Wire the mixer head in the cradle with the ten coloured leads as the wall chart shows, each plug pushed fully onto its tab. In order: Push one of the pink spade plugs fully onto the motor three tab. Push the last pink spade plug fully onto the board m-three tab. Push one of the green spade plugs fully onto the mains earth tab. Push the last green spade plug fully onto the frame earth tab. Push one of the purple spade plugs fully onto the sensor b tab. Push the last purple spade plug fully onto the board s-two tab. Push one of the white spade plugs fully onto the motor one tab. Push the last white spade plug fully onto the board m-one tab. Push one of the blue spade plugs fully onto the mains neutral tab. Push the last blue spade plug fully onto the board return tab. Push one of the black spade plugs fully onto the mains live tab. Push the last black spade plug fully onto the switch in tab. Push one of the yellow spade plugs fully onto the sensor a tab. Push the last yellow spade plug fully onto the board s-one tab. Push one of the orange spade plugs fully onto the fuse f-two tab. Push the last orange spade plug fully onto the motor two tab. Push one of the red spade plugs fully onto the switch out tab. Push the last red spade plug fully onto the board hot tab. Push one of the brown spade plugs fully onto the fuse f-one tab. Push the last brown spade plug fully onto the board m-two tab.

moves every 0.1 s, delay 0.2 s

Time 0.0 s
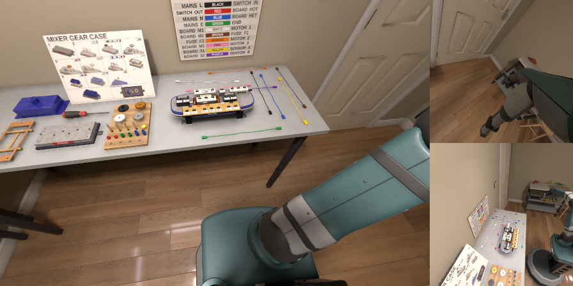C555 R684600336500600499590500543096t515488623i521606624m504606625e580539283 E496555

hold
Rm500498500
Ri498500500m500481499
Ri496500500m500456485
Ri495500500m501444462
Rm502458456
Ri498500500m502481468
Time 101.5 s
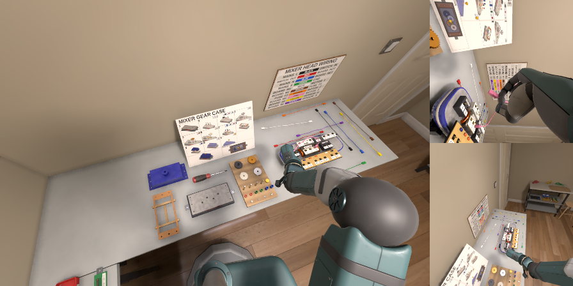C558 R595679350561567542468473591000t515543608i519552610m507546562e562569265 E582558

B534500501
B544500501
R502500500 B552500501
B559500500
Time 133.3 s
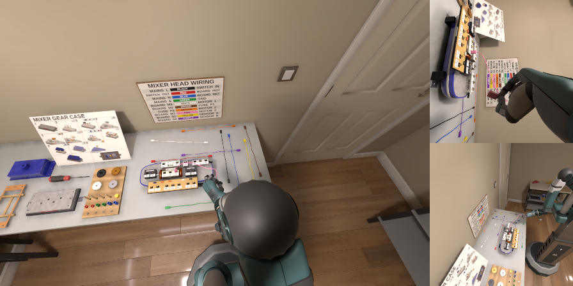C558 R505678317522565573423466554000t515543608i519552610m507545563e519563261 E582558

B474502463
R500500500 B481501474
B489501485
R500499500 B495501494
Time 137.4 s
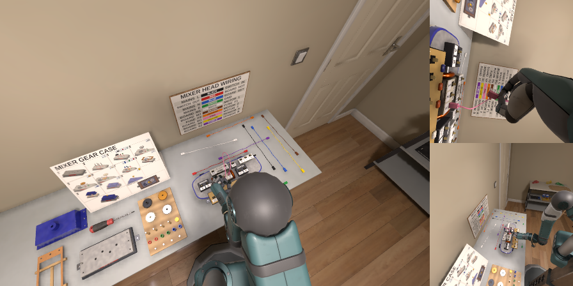C558 R518678319535538586417470547000t515543608i519552610m507545563e523577271 E582558

R525505504511505489500i504482486
R522506503508505492500t505515490i504484488
R517507502505504495500
R511506501
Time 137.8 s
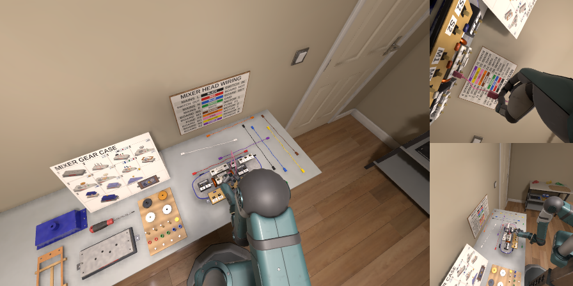C558 R528679322545515588416476548000t515543608i519552610m507545563e528586276 E582558

R505504500501501499500
hold
hold
hold
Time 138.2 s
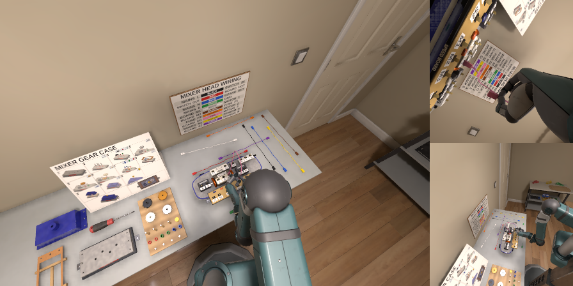C558 R533681322550509586416478550000t515543608i519552610m507545563e530591278 E582558

R500504499
R500509499
R500515500
R500519500
R500522500
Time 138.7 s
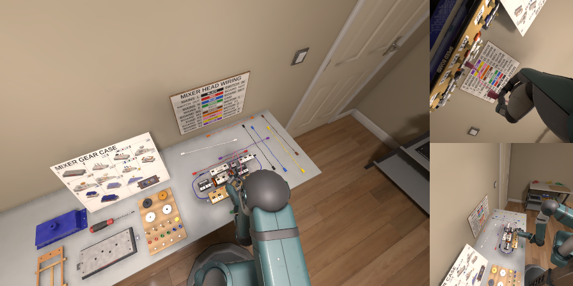C558 R533684322550509586416478550000t515543608i519552610m507545563e530595279 E582558

R499523500
R499521500
R499518499
R500515499
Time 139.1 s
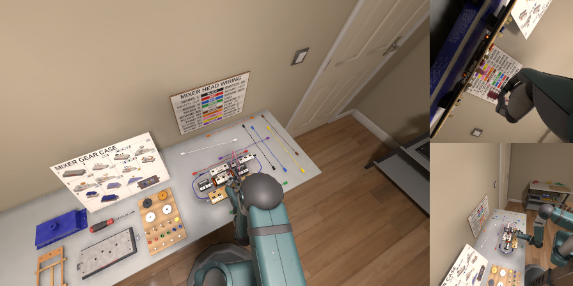C558 R533692323550508586416478550000t515543608i519552610m507545563e530603280 E582558

R500512499
R500509495
R500507492
R501506494
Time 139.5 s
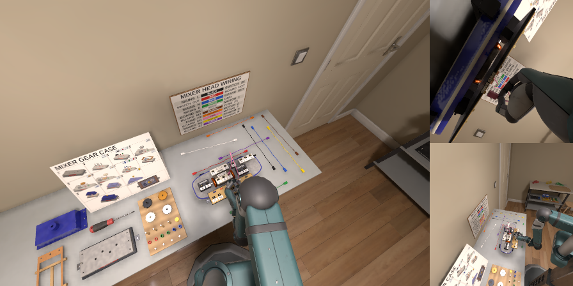C558 R533699322549508587416478550000t515543608i519552610m507545563e530610280 E582558

R501505498
Rt506518487i505482485
R500505499t506520485i505479483
Rt507522482i506477480
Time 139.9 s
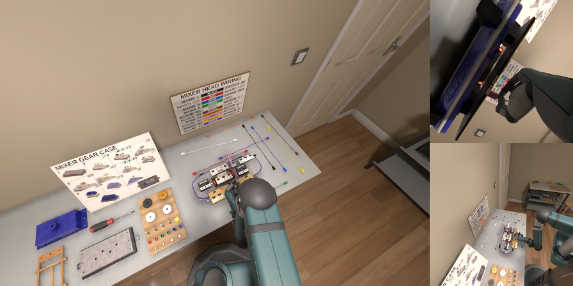C558 R533701321549508587416477550000t515543608i519552610m507545563e530613281 E582558

Rt507525479i506476477
Rt508527477i507474475
Rt508527475i507473473
hold
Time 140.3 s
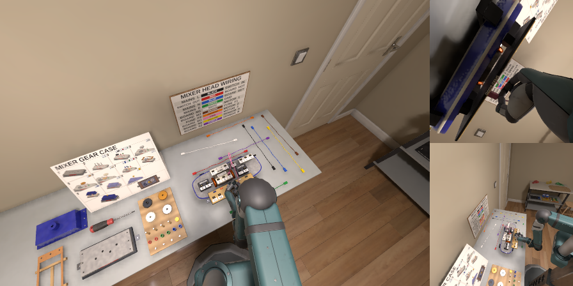C558 R533701321549508587416477550000t515543608i519552610m507545563e530613281 E582558

hold
R501507498
R501509498
R500511497
R500513497
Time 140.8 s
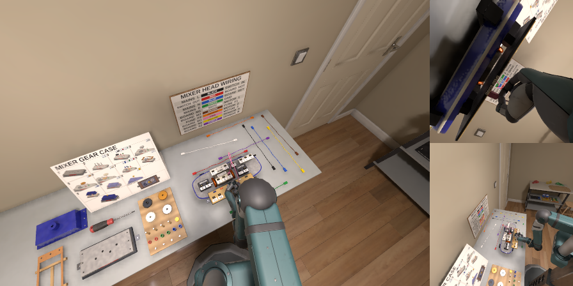C558 R533701321549508587416477550000t515544608i519553610m507545563e530613281 E582558

hold
hold
hold
R501514497
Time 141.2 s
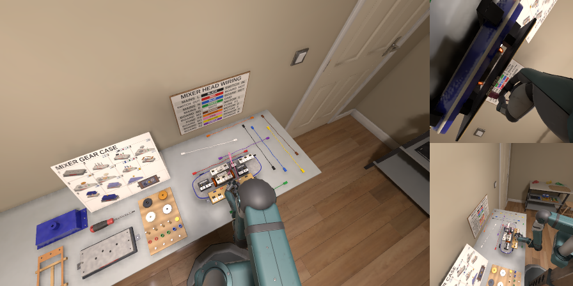C558 R533701321549507587416476549000t514545608i518554610m507545563e530614281 E582558

R501515496
R501515496
R501515496i508470472
hold
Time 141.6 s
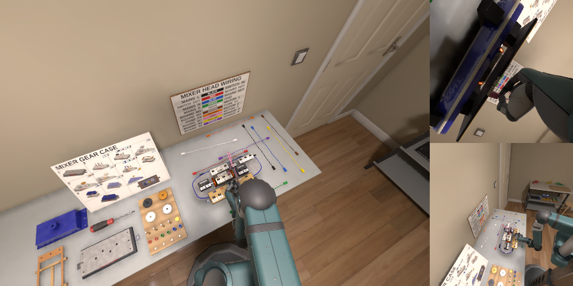C558 R533701321549507587417476549000t514547608i518556610m507545563e530614281 E582558

Rt508521477
R502513494
R501512496
R500511501
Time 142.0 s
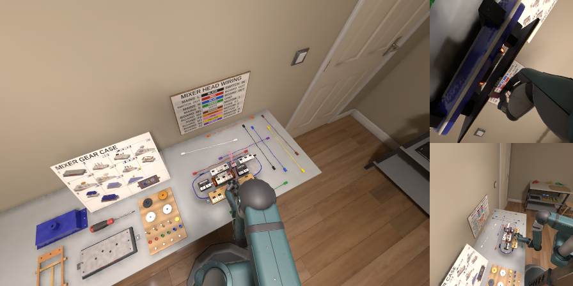C558 R533702321549507587417476550000t514549606i518558610m507545563e531614281 E582558

R500505503
R500493500
R501480499
R500471500t508522478i508469474
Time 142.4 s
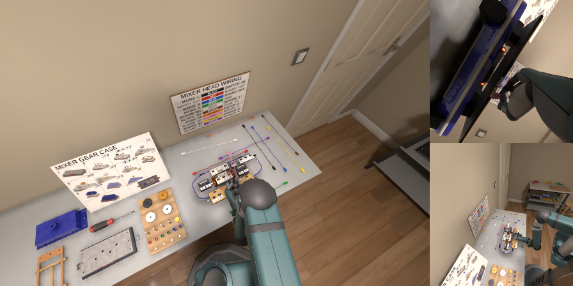C558 R533702322550509586417477550000t514549606i518557610m507545563e531613281 E582558

R499469500t508521481i507472477m500500499
R499472500t507518485i506475481
R499476500t506515487i505478484
R500481500t505513489i504481486
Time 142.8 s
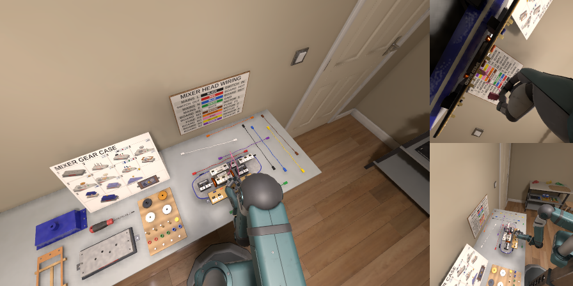C558 R533690322549509586416478550000t515546607i519554610m507545562e530602280 E582558

R500485500t505513491i504483488
R501489500
R501493500
Rm500500501
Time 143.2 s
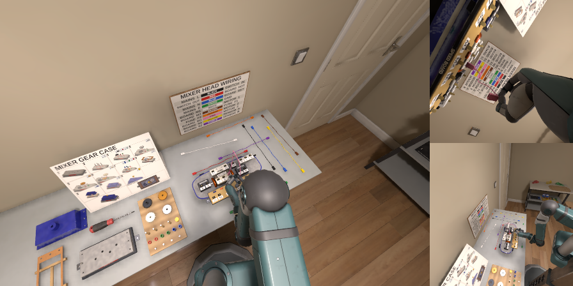C558 R533682322549509587416478550000t515544607i519552610m507545562e530593278 E582558

hold
hold
R496498504497499504500
R491497508494498508500
R485498514490498513500
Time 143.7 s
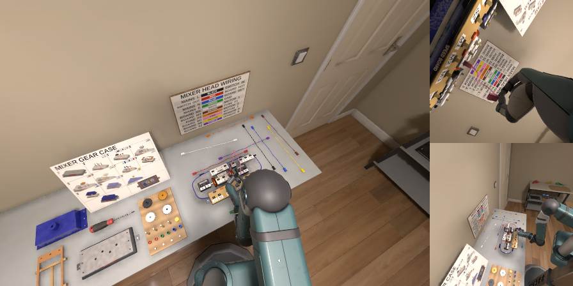C558 R533681322549509586416477550000t515544607i519552610m507545563e530590277 E582558

R481500520486498518500
R477501524482498522500t505515489i504483486
R474501526480500524500t506517487i505481484
R473502527480502524500t506520485i505478482
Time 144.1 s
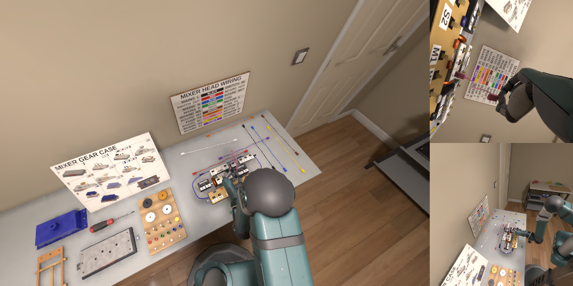C558 R527682328543529585420470551000t515544607i519552610m507545563e528583274 E582558

R472503528479503524500t507522482i506477479
R472503528479505523500t507524479i506475476
R472503528479507523500t508526477i507473474
R472504529478509522500
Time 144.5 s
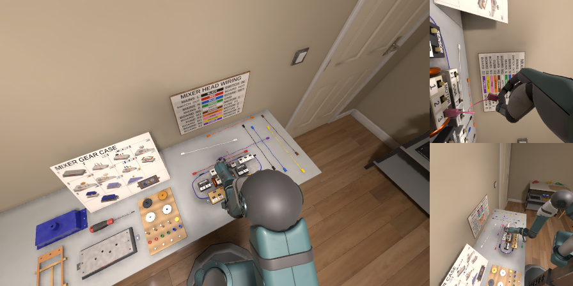C558 R516684339528565571434460563000t515544607i519552610m507545563e526572269 E582558

R472505529478510521500
R472505529479512520500
R472505528479513519500
R473506528479515518500
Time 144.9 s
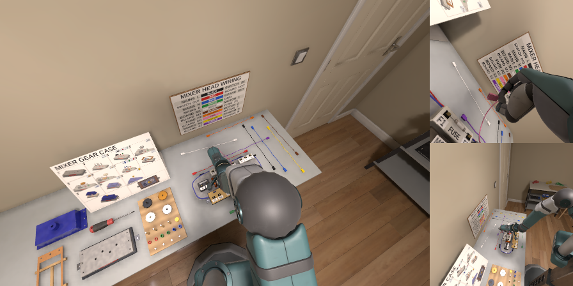C558 R504687351510589544455465582000t515544607i519552610m507545563e523570267 E582558

R474509528479516516500
R476519526481516514500
R479530522484514511500
R487540514490509507500
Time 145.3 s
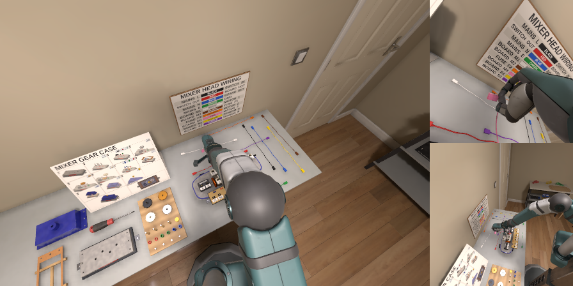C558 R491690362491599514482485597000t515544607i519552610m507545563e520577271 E582558

R494546506496504503500
R499548501
R500547500
R501543500
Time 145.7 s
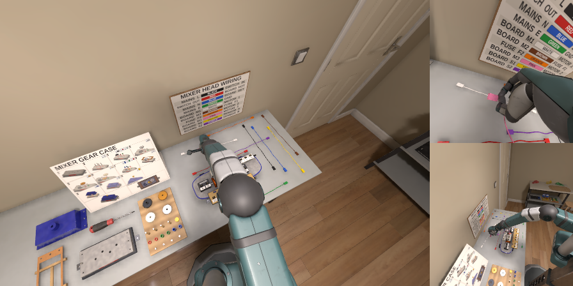C558 R485706368481598499498501600000t515544607i519552610m507545563e517597276 E582558

R501538499
R501531499
R501525500
R500518500t503499500i500500499m500499502
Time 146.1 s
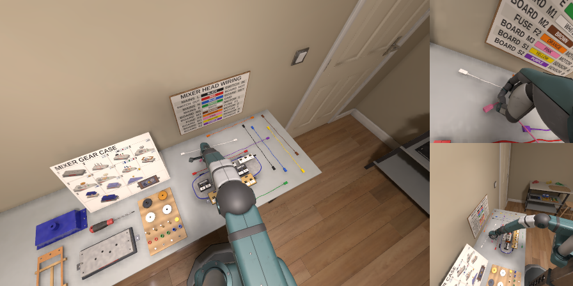C558 R485724368481598499498501600000t515544607i519551609m507545563e516613278 E582558

R500512500m500499506
R501511498t503499500m500499508
Rt505516490i503484489m500500502
Rt503506497i502493494m500500502
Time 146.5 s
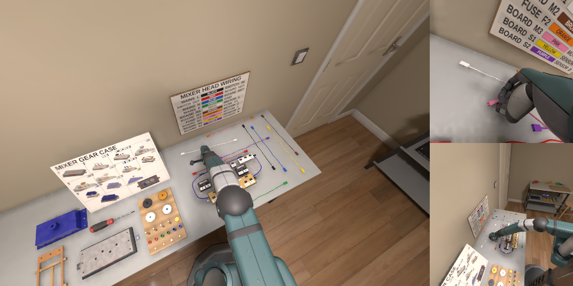C558 R484731370481598500498499600000t515543606i519552608m507544565e516621278 E582558

Rt499488503i498512500m499500502
Rt499473503i497526501m499500505
Rt498469504i496526502m500500505
Rt498468504i497517501
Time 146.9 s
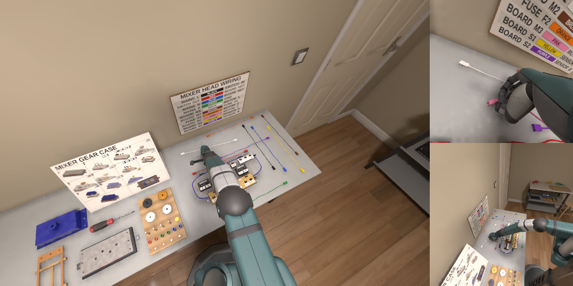C558 R484732369481598500498499600000t517543604i521554607m507544570e516622278 E582558

Rt500475502
Rt501490500
Rt502498500
Rt502502499i500499499
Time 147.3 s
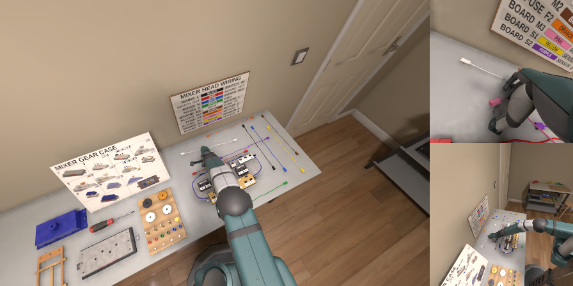C558 R485733369481598500498500600037t514510608i516580609m507544574e517622277 E582558

Rt501503499
R501500500t501503499
R501496500t501503499
R502492500
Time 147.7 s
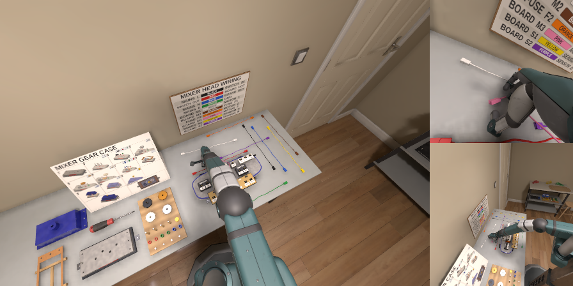C558 R485733369481598499498500600035t516511608i516579608m507544574e516622278 E582558

R502488500t500501500
R501489500t499501500
R501491500
R501494500500501500500
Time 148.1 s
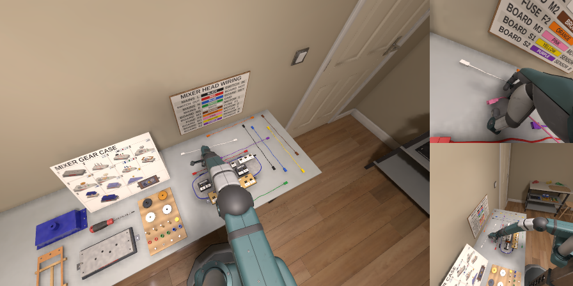C558 R485730368481598500498500600032t517514607i516579608m507544574e517619278 E582558

R501495500t501505499i501494499
R501495499t501512499i501488500
R501493500i501489500
R502491500t501510500i501488500
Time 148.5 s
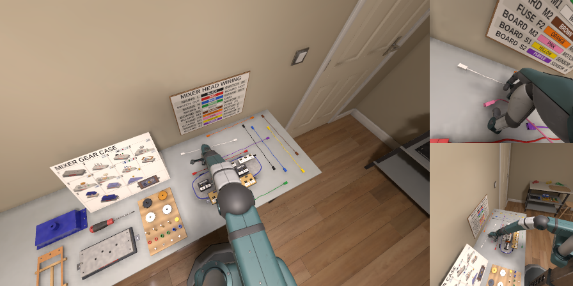C558 R486727368481598500498500600030t516516607i516578608m507544574e517616278 E582558

R503489500t501506500i501495500
R503488499i501495500
R502488500t501505500i501495500
R502491500500501500500t500502499i500497499
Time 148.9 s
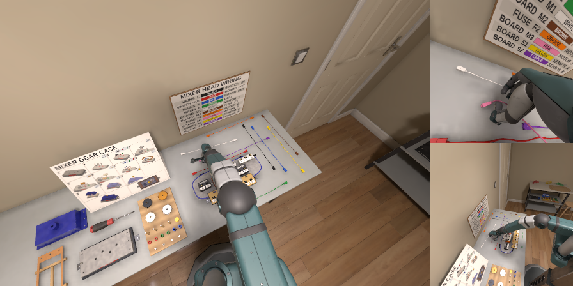C558 R487724368481598500498500600010t517528607i518564608m507544574e517612278 E582558

R502492500t500507495i502488494m500500498
R502494499t500502500i500499500m499500500
R501496500t500501500i500499500
R500497500t501509497i501494497m500500498
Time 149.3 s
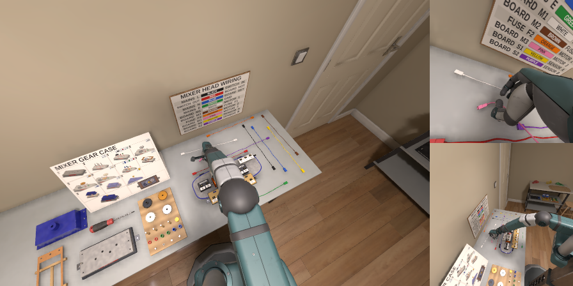C558 R487720368481598500499500600003t518533605i519558606m507544574e518608278 E582558

R500499500500499499500t500500501i500502501m500500501
Ri499504502m500500501
hold
hold
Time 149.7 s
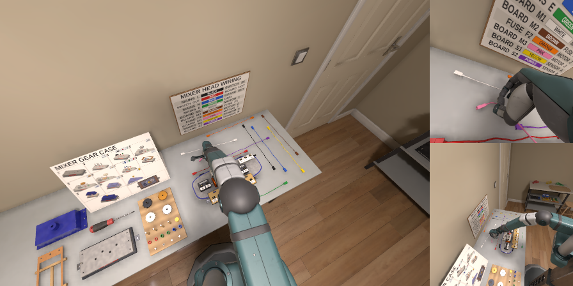C558 R488718368481598500499500600000t518539604i519553605m506544573e518606278 E582558

hold
R500491500
R500480500
R500469499
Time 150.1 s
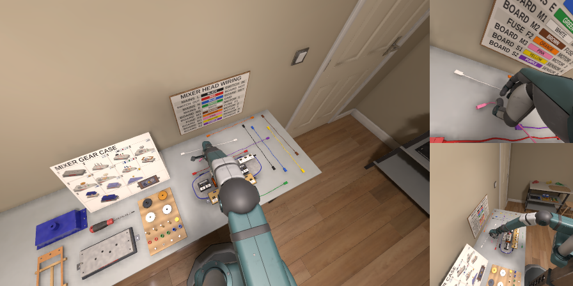C558 R488718368482598500498500600001t518535606i518559608m506544575e518605278 E582558

R500461499
R500453500
R500449500500499499500
R502447501501497498500
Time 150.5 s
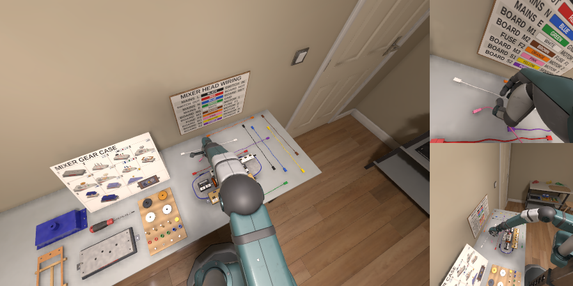C558 R488707368481598500498499600001t518535606i518559608m506544575e518596276 E582558

R504448502503495496500
R509457504508489492500
R513469505511485488500
R513483506512484486500
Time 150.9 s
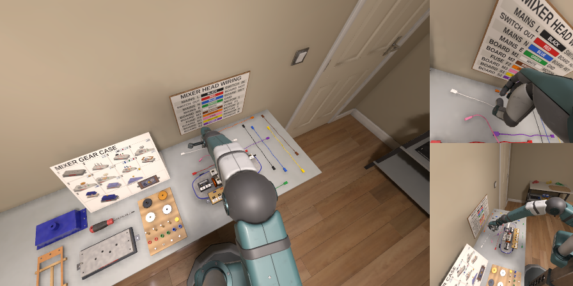C558 R489685369484599502494497600001t518535606i518559608m506544575e520580272 E582558

R512493505511486487500
R510499504509489489500
R508500503507491491500
R506500502506493493500
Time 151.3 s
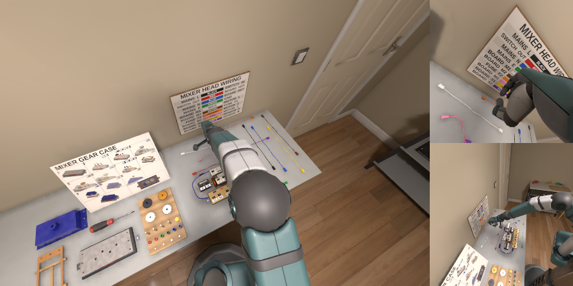C558 R495676372501599517471484594001t518535606i518559608m506544575e522574269 E582558

R505500502504496495500
R503500501502498498500
hold
R500500500500500500500
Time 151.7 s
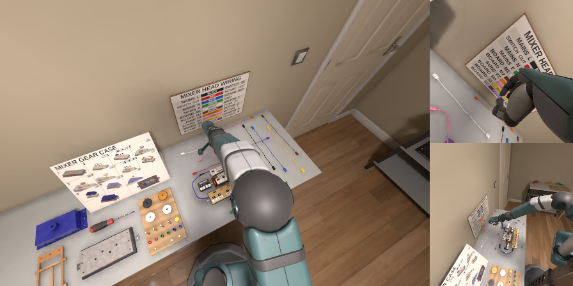C558 R498676373509596526460480589001t518535606i518559608m506544575e523574269 E582558

hold
R501500500 B501500501
B504500504
B511500510
B520500518
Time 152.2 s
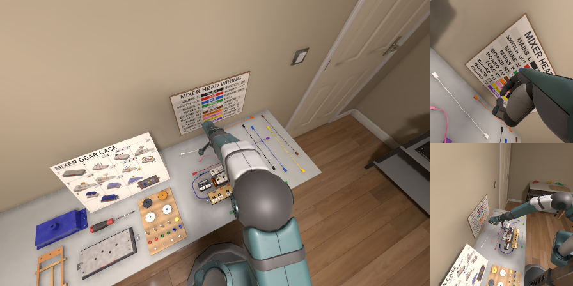C558 R498676374510596527459480589001t518535606i518559608m506544575e523574269 E582558

B528501526
R501499500 B536501533
R499499499 B543502538
B550502544
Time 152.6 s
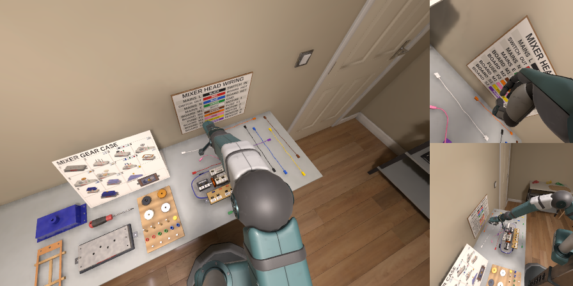C558 R498676374510596527459480589001t518535606i518559608m506544575e523574269 E582558

R500500500 B555503549
B560503553
B564503556
B568504559
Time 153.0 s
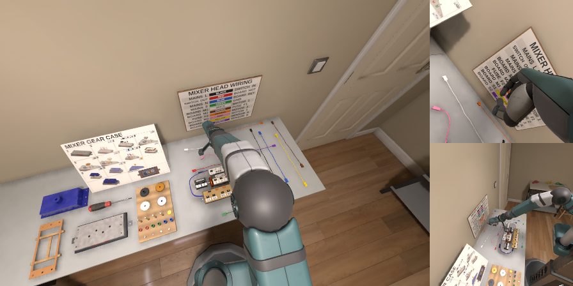C558 R498676374510596527459479589001t518535606i518559608m506544575e523574269 E582558

B570504562
R499500500 B572504562
B572504562
B572504563
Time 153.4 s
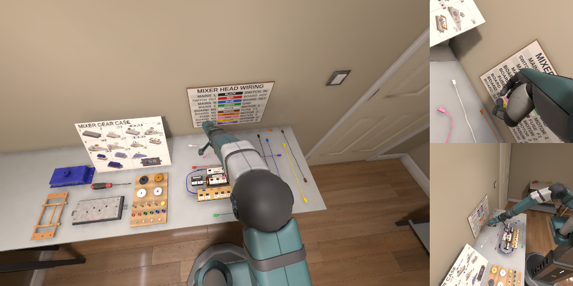C558 R498676374510596527459479589001t518535606i518559608m506544575e525574270 E582558

B570504562
B567504559
B563504556
B559503551
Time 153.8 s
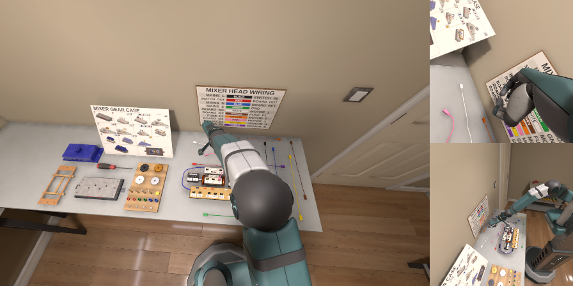C558 R497676374510596527459479589001t518535606i518559608m506544575e524574270 E582558

B555503547
R500500500 B549503542
R500500500 B541502536
B534502528
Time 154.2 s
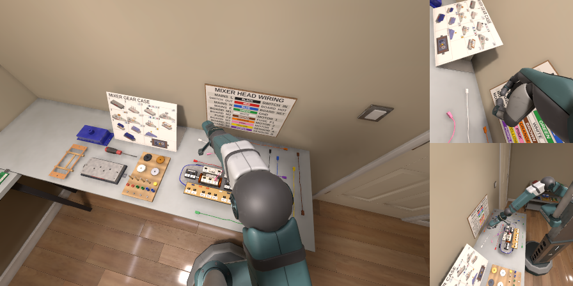C558 R497676374510596527459479589001t518535606i518559608m506544575e522574269 E582558

B527501522
R500500499 B519501515
R502500500 B510501508
hold
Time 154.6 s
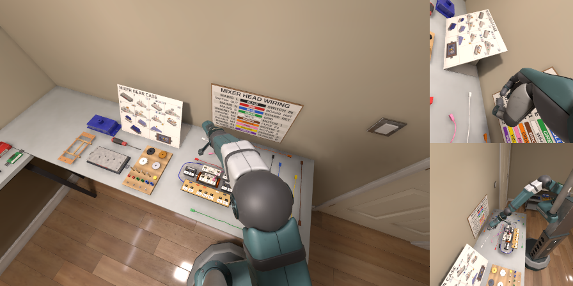C558 R498676374510596527459480589001t518535606i518559608m506544575e523574269 E582558

hold
hold
hold
hold
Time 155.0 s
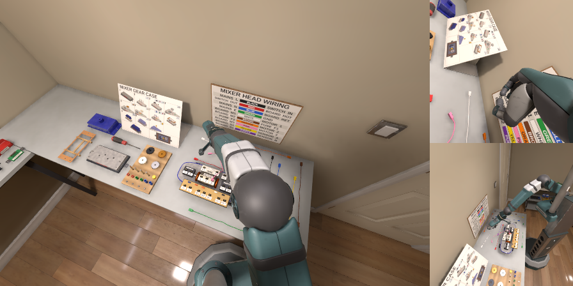C558 R498676374510596527459480589001t518535606i518559608m506544575e523574269 E582558

hold
hold
hold
hold
